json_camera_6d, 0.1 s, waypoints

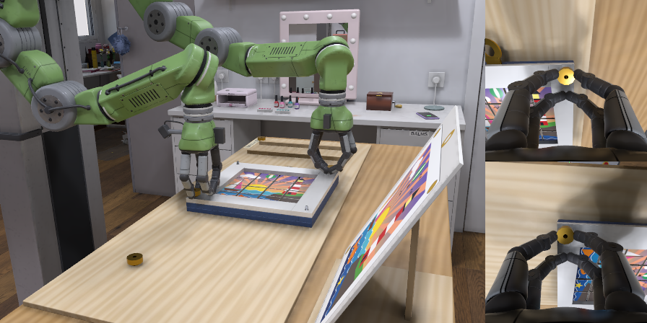R -83 59 999, 3 96 29, 30 -29 91, 19, tips 19 -18 147, 18 17 147, -18 7 143, -18 -5 142. L 206 14 1118, 3 96 29, 91 9 -40, 19, tips 19 17 147, 18 -18 146, -18 -6 142, -18 6 143. Base. Camera 400, -3 -96 -29
{"right": {"position": [-0.083, 0.059, 0.999], "rotation": [-0.954, -0.059, 0.295, 0.300, -0.287, 0.910], "gripper": 0.019, "thumb": [0.019, -0.018, 0.147], "index": [0.018, 0.017, 0.147], "middle": [-0.018, 0.007, 0.143], "ring": [-0.018, -0.005, 0.142]}, "left": {"position": [0.206, 0.014, 1.118], "rotation": [0.411, -0.279, 0.868, 0.911, 0.092, -0.402], "gripper": 0.019, "thumb": [0.019, 0.017, 0.147], "index": [0.018, -0.018, 0.146], "middle": [-0.018, -0.006, 0.142], "ring": [-0.018, 0.006, 0.143]}, "base": [0.000, 0.000, 0.000]}

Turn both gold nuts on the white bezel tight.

{"right": {"position": [-0.086, 0.060, 0.994], "rotation": [-0.819, -0.145, 0.555, 0.573, -0.249, 0.781], "gripper": 0.004, "thumb": [0.019, -0.003, 0.141], "index": [0.018, -0.002, 0.139], "middle": [-0.018, 0.001, 0.140], "ring": [-0.018, 0.002, 0.139]}, "left": {"position": [0.202, 0.014, 1.120], "rotation": [0.654, -0.240, 0.718, 0.756, 0.169, -0.632], "gripper": 0.004, "thumb": [0.019, 0.003, 0.141], "index": [0.018, 0.004, 0.137], "middle": [-0.018, 0.001, 0.139], "ring": [-0.018, -0.002, 0.139]}, "base": [0.000, 0.000, 0.000]}
